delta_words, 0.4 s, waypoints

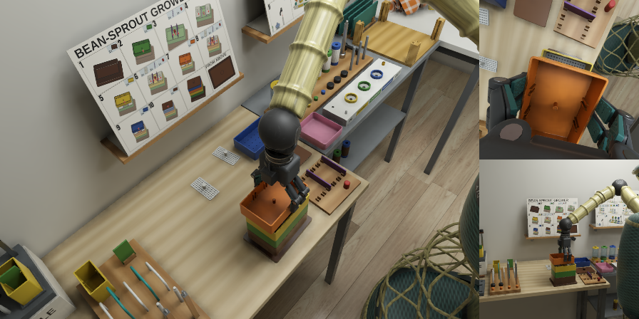R 35 787 532, 0 100 0, 75 0 -66, 100. Base. Camera 1767, -6 77 63, 100 8 0

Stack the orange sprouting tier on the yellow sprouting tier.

R right 9 down 9 away 10 ccw 1 close 8 B500500500
